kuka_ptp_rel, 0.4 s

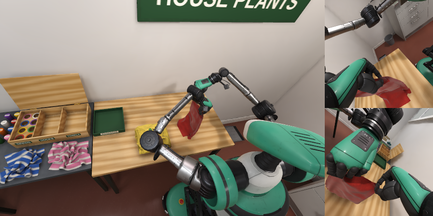R joints 94 19 -62 70 104 -77 -37, 554 44 294, 1 14 -99, 5 99 14, 0, tips 15 41 123, 18 52 124, 7 45 63, -10 43 56, -22 42 51. L joints 88 43 -59 108 104 -81 -22, 433 45 267, 0 1 -100, -5 100 1, 0, tips 16 -40 123, 16 -55 123, 7 -45 63, -10 -43 56, -22 -42 51. Torso joints 234. Base. Camera -32 499 971, 60 -24 -76, -26 -96 10

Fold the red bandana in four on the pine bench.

R: PTP_REL {A1 -3.18, A2 4.40, A3 0.70, A4 3.52, A5 0.09, A6 0.14, A7 -1.88}
L: PTP_REL {A1 -0.57, A2 -3.21, A3 -3.23, A4 -0.28, A5 -3.26, A6 3.24, A7 1.72}
